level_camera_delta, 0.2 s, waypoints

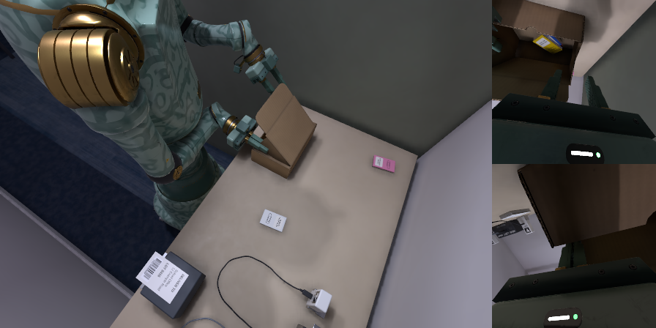R 69 668 436, 82 11 -56, 57 -7 82, 2. L 115 594 629, 63 71 -33, 52 -6 85, 46. Base. Camera 765, 0 87 49, 100 -1 0

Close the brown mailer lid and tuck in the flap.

R500503499501500502498 L487467510522516503500 B500500500
